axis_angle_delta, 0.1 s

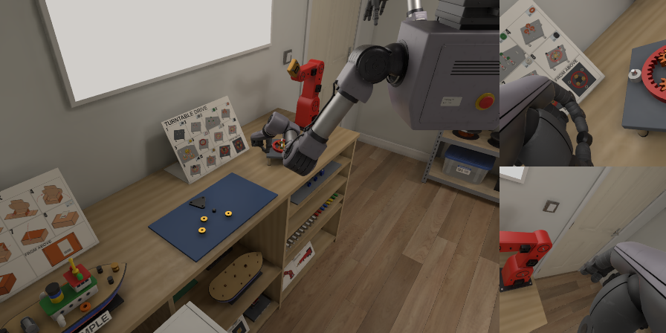R 622 38 644, 0 0 -100, 100 0 0, 96, tips 15 -12 123, 26 105 124, 5 106 125, -16 106 122, -40 102 103. L 427 497 113, 3 1 -100, -81 -58 -3, 3, tips 15 -32 108, 22 -57 109, 5 -45 63, -12 -43 56, -28 -40 51. Base. Camera -902 567 891, 84 -1 -54, -1 -100 0

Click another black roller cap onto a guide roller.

right rotation: 0.90 0.39 0.16 0.1
left position: 6.0 -1.7 0.4; rotation: 0.06 -0.12 -0.99 8.6; gripper: 0.0; thumb: 0.2 -0.7 -0.3; index: -0.1 0.8 -0.4; middle: 0.0 0.0 0.0; ring: 0.0 0.0 0.0; little: 0.0 0.0 0.0
base: 0.0 0.0 0.0
